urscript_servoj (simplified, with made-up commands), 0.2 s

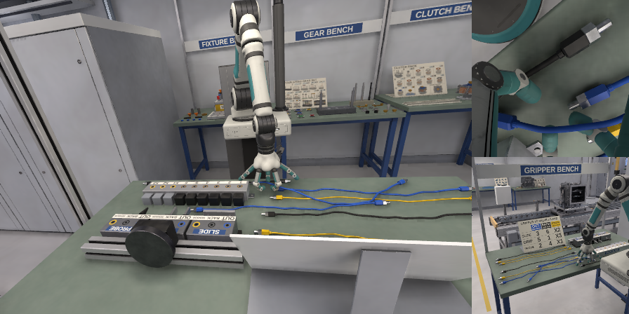R joints -14 23 133 0 24 17, 425 92 12, 0 0 -100, 100 -5 0, 41, tips 0 -29 133, 113 -36 129, 17 23 132, -17 23 133, -113 -37 129. Torso joints 659. Base. Camera 1152 87 473, -90 -14 -41, -10 99 -11
servoj([-0.2431, 0.3998, 2.3162, 0.0012, 0.4257, 0.2962])
rq_move(189)
set_thumb([0.000, -0.029, 0.133])
set_index([0.113, -0.036, 0.129])
set_middle([0.017, 0.023, 0.132])
set_ring([-0.017, 0.023, 0.133])
set_little([-0.113, -0.037, 0.129])
set_torso([0.659])
set_base([0.000, 0.000, 0.0000])

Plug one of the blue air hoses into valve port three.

servoj([-0.2407, 0.3905, 2.3105, 0.0012, 0.4405, 0.2937])
rq_move(183)
set_thumb([0.000, -0.030, 0.133])
set_index([0.112, -0.036, 0.129])
set_middle([0.017, 0.024, 0.132])
set_ring([-0.018, 0.025, 0.132])
set_little([-0.113, -0.037, 0.130])
set_base([0.000, 0.000, -0.0002])
